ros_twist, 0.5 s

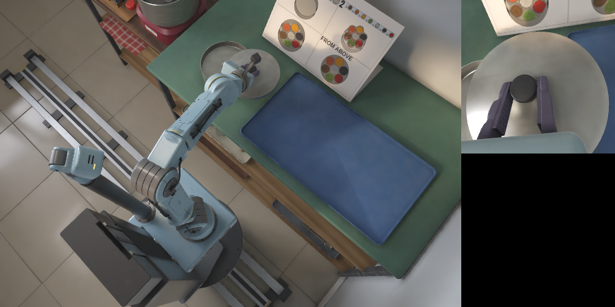R 534 114 128, 83 6 -56, 8 -100 1, 31. Base. Camera 54 -316 1166, 20 27 -94, 69 -73 -6

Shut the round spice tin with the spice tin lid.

twist: {linear: {x: -0.008, y: 0.074, z: 0.000}, angular: {x: 0.01, y: 0.01, z: 0.12}}
gripper: {position: 0.000}
cmd_vel: {linear: {x: 0.000, y: 0.000}, angular: {z: 0.000}}
